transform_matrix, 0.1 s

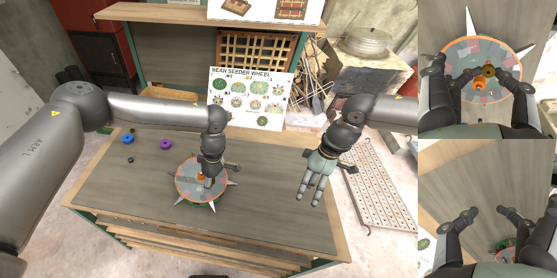R 477 -358 140, -1 0 -100, -90 43 1, 34, tips 0 -27 145, 23 102 129, 0 25 147, -23 101 131. L 492 -12 100, 1 0 -100, -94 34 -1, 19, tips 0 21 144, 23 -79 145, 0 -16 146, -23 -78 145. Base. Head 0 48. Camera 135 -2 733, 67 0 -75, 0 -100 0
right matrix: -0.427 -0.904 -0.007 0.477 -0.904 0.427 0.004 -0.358 -0.001 0.008 -1.000 0.140; gripper: 0.034; thumb: 0.000 -0.027 0.145; index: 0.023 0.102 0.129; middle: 0.000 0.025 0.147; ring: -0.023 0.101 0.131
left matrix: -0.338 -0.941 0.013 0.492 -0.941 0.338 0.005 -0.012 -0.009 -0.011 -1.000 0.100; gripper: 0.019; thumb: 0.000 0.021 0.144; index: 0.023 -0.079 0.145; middle: 0.000 -0.016 0.146; ring: -0.023 -0.078 0.145
base: 0.000 0.000 0.000
head: 0.001 0.837

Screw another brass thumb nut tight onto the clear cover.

right matrix: -0.427 -0.904 -0.007 0.477 -0.904 0.427 0.004 -0.358 0.000 0.008 -1.000 0.140; index: 0.023 0.103 0.129; middle: 0.000 0.025 0.146; ring: -0.023 0.103 0.129
left matrix: -0.338 -0.941 0.012 0.492 -0.941 0.339 0.006 -0.012 -0.010 -0.010 -1.000 0.094; gripper: 0.005; thumb: 0.000 0.013 0.142; middle: 0.000 -0.004 0.141
